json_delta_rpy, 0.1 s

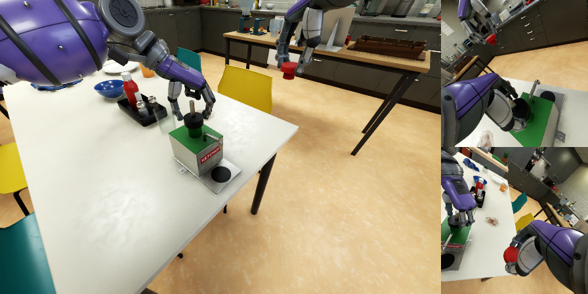R 588 -149 290, 0 0 -100, 94 34 0, 34, tips 15 22 124, 24 70 126, 7 71 125, -10 43 56. L 586 72 170, 0 0 -100, -17 99 0, 49, tips 18 -14 125, 24 -79 125, 6 -78 125, -10 -43 56. Base. Head 0 43. Camera 213 0 401, 73 0 -68, 0 -100 0

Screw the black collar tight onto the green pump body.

{"right": {"position": {"x": 0.0, "y": 19.9, "z": -0.1}, "grip": 0.20}, "left": {"position": {"x": -1.1, "y": 2.0, "z": 18.1}, "rotation": {"roll": 0.0, "pitch": 0.0, "yaw": 1.4}, "grip": 0.63, "thumb": {"thumb_x": -1.0, "thumb_y": 0.5, "thumb_z": 0.0}, "ring": {"ring_x": 0.0, "ring_y": 0.0, "ring_z": 3.0}}}
